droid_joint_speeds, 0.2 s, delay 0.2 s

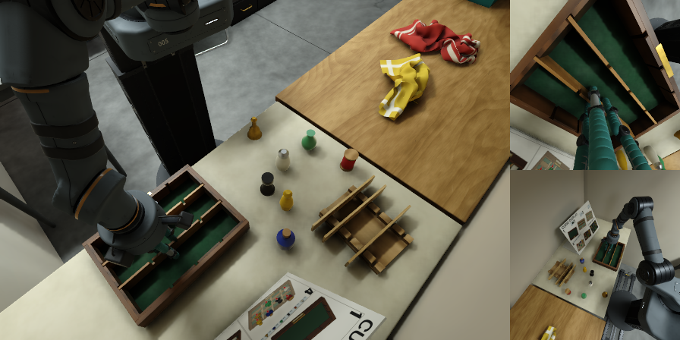R joints 2 44 59 98 0 31 21, 487 -256 30, 0 9 -100, -99 -15 -1, 29. Torso joints 813. Base. Camera 780 -206 672, -45 30 -84, 59 80 -3

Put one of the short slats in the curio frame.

[0.01, 0.00, -0.17, 0.07, -0.05, 0.11, -0.01, 0.77, 0.001, 0.000, 0.000, 0.00]
